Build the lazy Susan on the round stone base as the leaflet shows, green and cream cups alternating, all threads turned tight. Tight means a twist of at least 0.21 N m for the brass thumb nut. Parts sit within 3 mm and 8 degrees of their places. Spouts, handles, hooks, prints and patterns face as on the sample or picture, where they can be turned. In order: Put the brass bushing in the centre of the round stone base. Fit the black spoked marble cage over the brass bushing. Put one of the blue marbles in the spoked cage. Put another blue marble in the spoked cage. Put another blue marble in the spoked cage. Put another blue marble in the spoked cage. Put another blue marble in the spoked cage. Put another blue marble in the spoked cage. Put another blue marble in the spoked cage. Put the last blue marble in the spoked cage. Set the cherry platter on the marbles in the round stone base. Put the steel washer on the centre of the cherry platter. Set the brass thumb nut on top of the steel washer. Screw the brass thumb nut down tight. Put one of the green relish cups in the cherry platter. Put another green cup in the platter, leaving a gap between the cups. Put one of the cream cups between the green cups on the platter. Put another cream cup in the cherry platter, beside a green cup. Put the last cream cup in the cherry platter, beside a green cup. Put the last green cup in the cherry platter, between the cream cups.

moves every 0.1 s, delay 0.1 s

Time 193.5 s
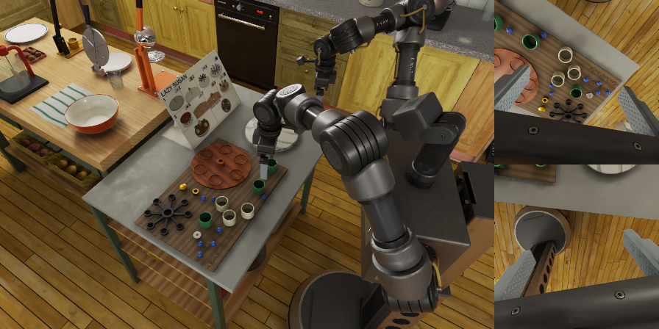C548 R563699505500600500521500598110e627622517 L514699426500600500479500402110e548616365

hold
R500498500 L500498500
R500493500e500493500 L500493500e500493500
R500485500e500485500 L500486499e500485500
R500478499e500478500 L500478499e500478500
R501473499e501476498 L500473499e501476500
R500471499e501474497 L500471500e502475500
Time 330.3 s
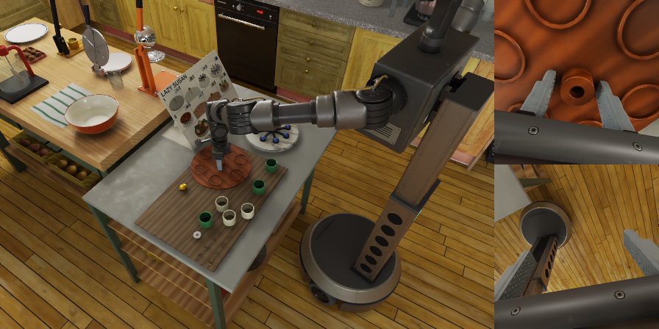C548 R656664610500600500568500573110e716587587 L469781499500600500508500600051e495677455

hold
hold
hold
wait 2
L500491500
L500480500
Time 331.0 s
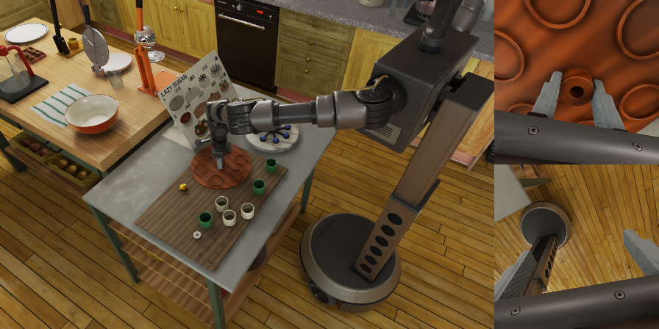C548 R656664610500600500568500573110e716587587 L469781499500600500508500600036e495677455

L502463503
L507452506500501500500
L518451516500504500500
L529459527500506500500
L539472537500508500500e501484520
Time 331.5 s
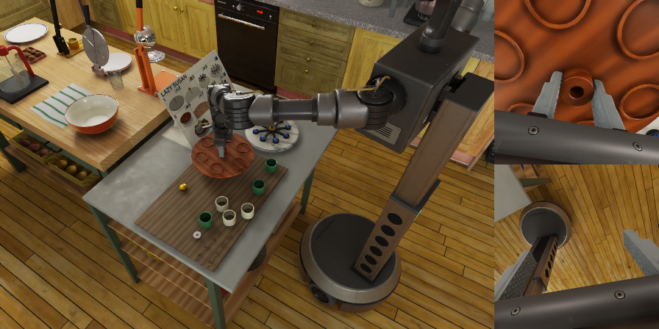C548 R656664610500600500568500573110e716587587 L474763503500600500511500599036e493667451

L544483542500508500500e503490529
L546490544500508499500e505496536
L546492544500508499500e508498537
L546492543500509500500e510498541
L547492543500509500500e513495543
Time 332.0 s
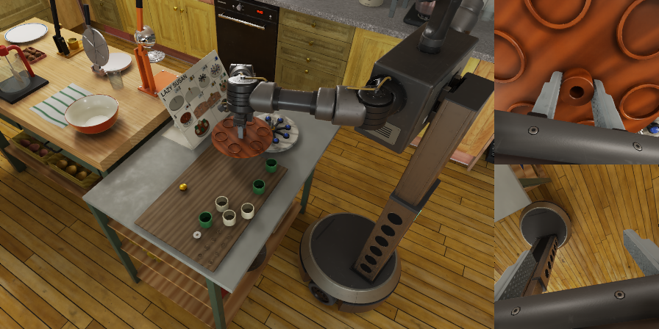C548 R656664610500600500568500573110e716587587 L495756523500600500524500597036e494663465

L547492543501509500500e515490545
L546491544501508499500e518487546
L545493542500508500500
L544495541500507500500e524492547
L539501535500506500500e525494541
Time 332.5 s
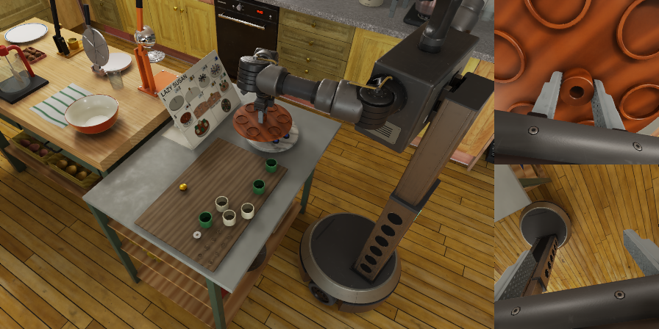C548 R656664610500600500568500573110e716587588 L517753543500600500538500593036e503659487

L530508527e521500533
L517514515500502500500
L506514507
L500510500
hold
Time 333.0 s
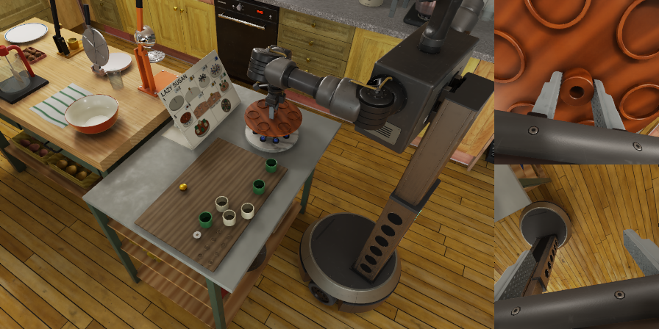C548 R656664610500600500568500573110e716587587 L528758553500600500542500591036e512660501

hold
hold
hold
hold
hold
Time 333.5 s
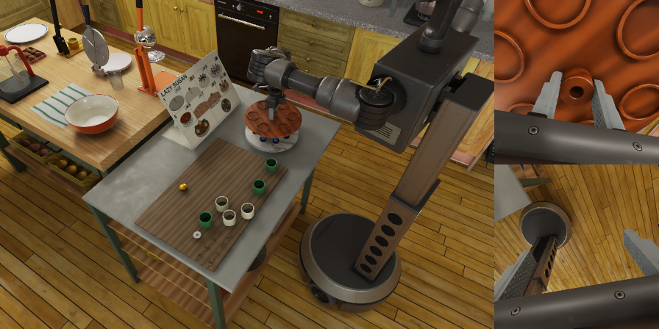C548 R656664610500600500568500573110e716587587 L528758553500600500542500591036e512661501

L500501500
L500502500
L500504500
L500504500
L500504500
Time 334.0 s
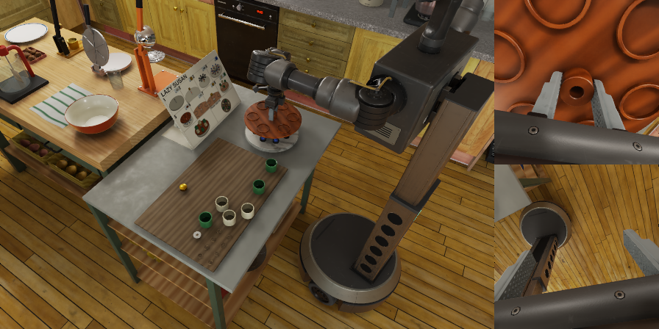C548 R656664610500600500568500573110e716587587 L528760553500600500542500591036e512662501

L500504500
L500505499
L501505499
L501505499
L500504500
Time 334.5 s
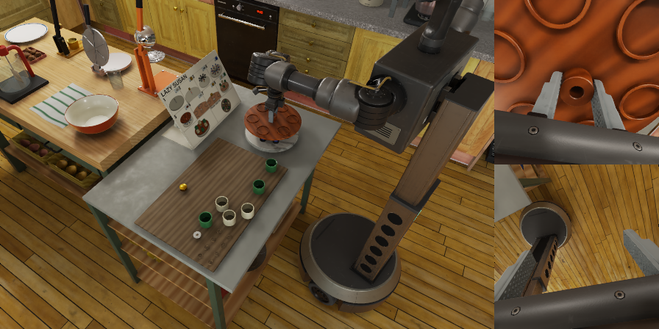C548 R656664610500600500568500573110e716587587 L528762553500600500542500591036e512664501

L500504500
L500504500
L500505500
L500504500
L500502500
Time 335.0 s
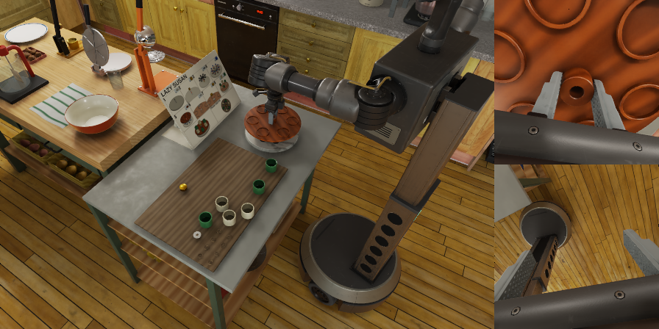C548 R656664610500600500568500573110e716587587 L528765553500600500542500591036e513666502

hold
hold
L501504499
L501509499
L500514500
L500515500
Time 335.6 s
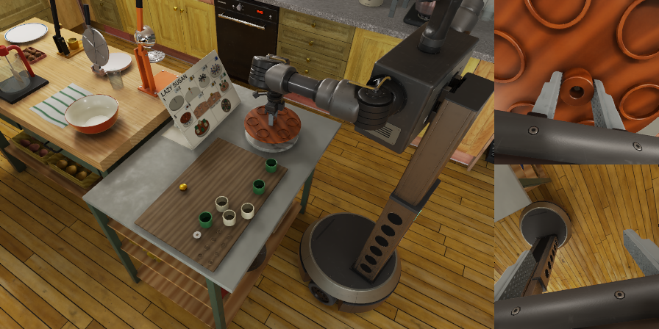C548 R656664610500600500568500573110e716587587 L528767553500600500542500591036e513668502

L500513500
L500509499500500500512
L500504500
hold
hold
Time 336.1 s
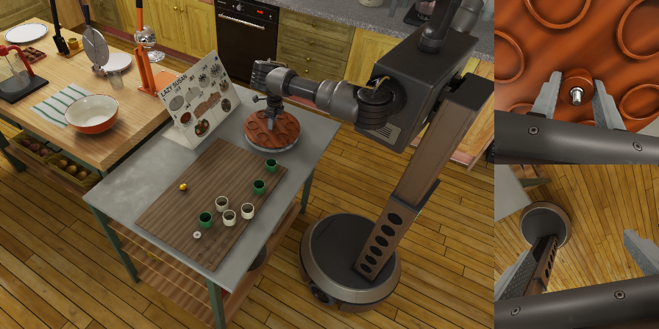C548 R656664610500600500568500573110e716587587 L527773553500600500542500591045e514672503

hold
hold
L500491500
L500481499
L499467498
L497461494500499500495
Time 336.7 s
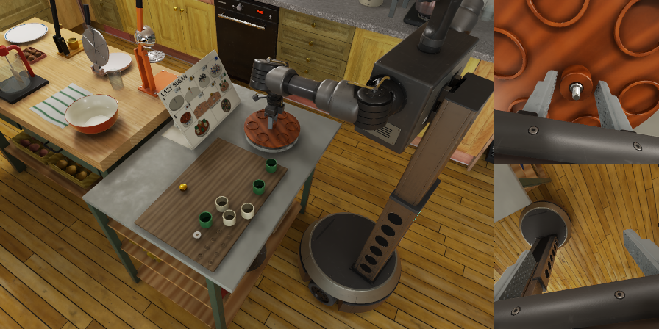C548 R656664610500600500568500573110e716587587 L528770553500600500542500591048e513670502

L491463483500498500500e484472483
L484473469500496500500e478478470
L477486456500494500500e474485458
L473495449500493500500
L471501445499492499500
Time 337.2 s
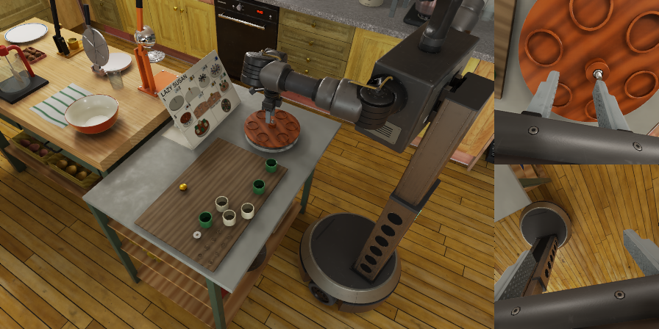C548 R656664610500600500568500573110e716587587 L522755543499600501538500593043e505658491

L471502445500491499500
L472503445500491500500
L473503445500491500500
L472502445499492500500
L472502446499492500500e492498447
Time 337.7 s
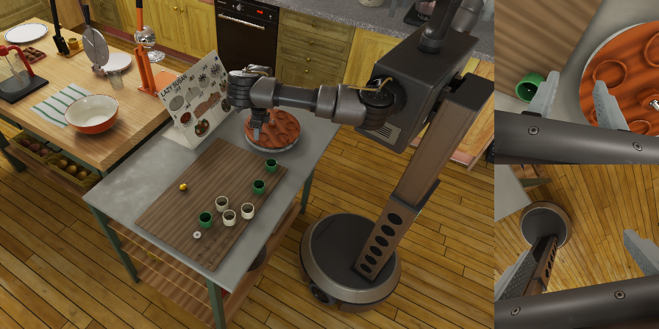C548 R656664610500600500568500573110e716588587 L508756516500600501524499597043e494658464

L471503446500492500500e495495446
L472503446500491500500e498497446
L472503445500491500500
L472502446500492500500
L471502445500492500500
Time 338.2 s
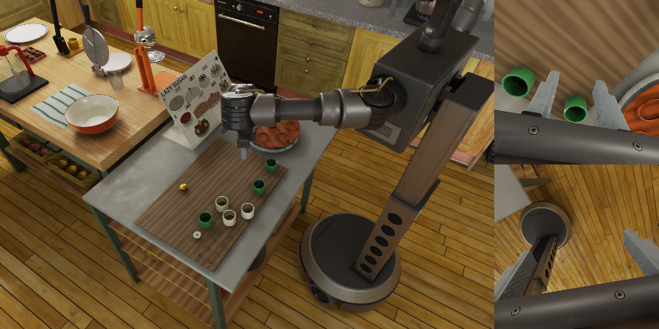C548 R656664610500600500568500573110e716587587 L494757490500600500510500600043e492658437

L471502446499492500500
L472503446499491500500
L472503446500491500500e512498459
L472503445500491500500
L471502445500492501500
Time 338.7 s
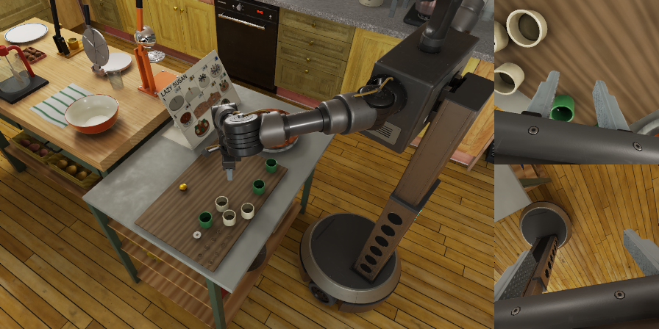C548 R656664610500600500568500573110e716587587 L480759463501600500495500600043e496658414

L472502445500492501500
L472502446500491501500
L472503446499491500500
L472503446499491500500
L472503446500492500500
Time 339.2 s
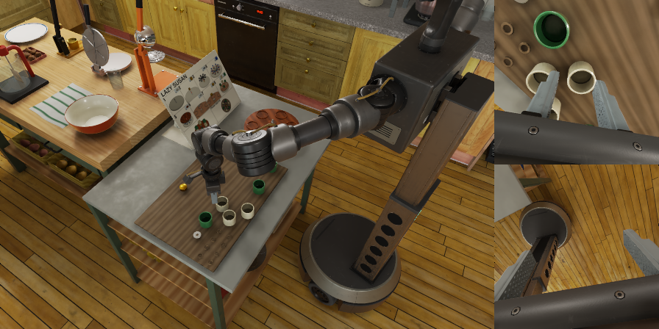C548 R656664610500600500568500573110e716587587 L466760437500600500481500598043e502659399

L473504448500492500500
L476509454499494500500
L481515464499496501500
L488518479
L495517491
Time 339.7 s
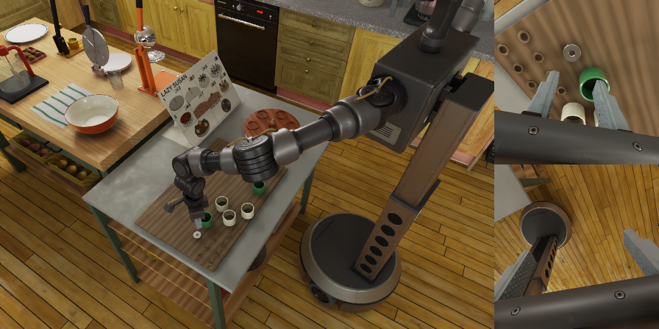C548 R656664610500600500568500573110e716587587 L453764413500600500470500595043e503662397

L499510499
L501503500500500500500
hold
hold
L500500500
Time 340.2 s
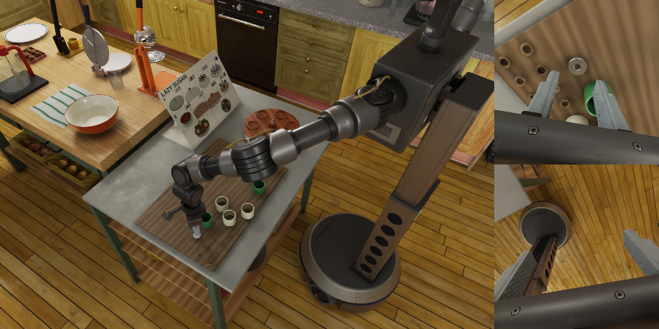C548 R656664610500600500568500573110e716587587 L452768411500600500470500595043e503664399

L499504500
L500510500
L500518501
L500525500
L500525500
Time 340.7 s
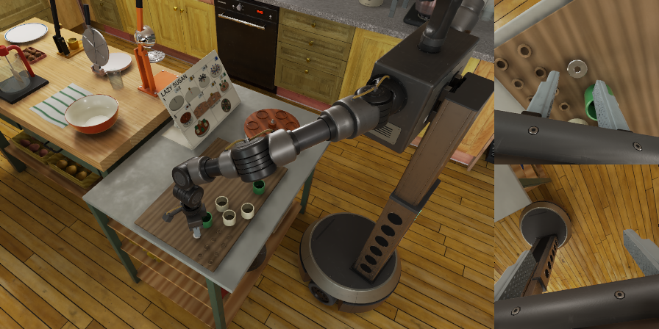C548 R656664610500600500568500573110e716587587 L452772411500600500470500595043e502666401

L500520500
L500513500
L500508500
L500504500
L500502500
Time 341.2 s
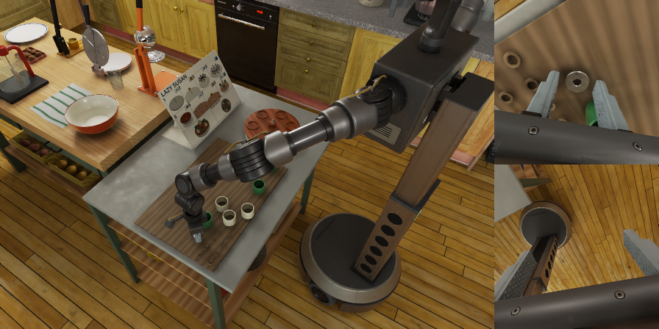C548 R656664610500600500568500573110e716587587 L452781411500600500470500595043e501672405

hold
hold
L500500500500500500481
hold
hold
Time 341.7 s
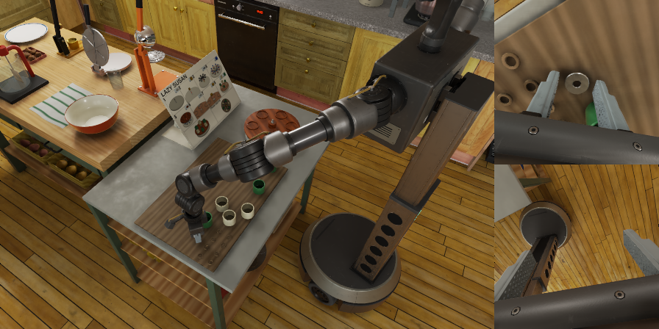C548 R656664610500600500568500573110e716587587 L452781411500600500470500595038e501672405

hold
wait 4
L500491500
L502481502
L506471512
L513468525500501500500
